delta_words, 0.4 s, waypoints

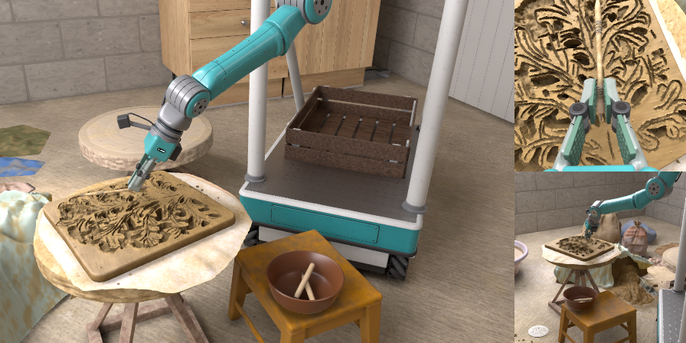R -259 566 993, -52 84 -15, -27 0 96, 8. Camera 1059, 1 47 88, 100 -3 0

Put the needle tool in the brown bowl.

R right 143 up 31 near 17 tipnear 2 ccw 3 tipright 4 close 8
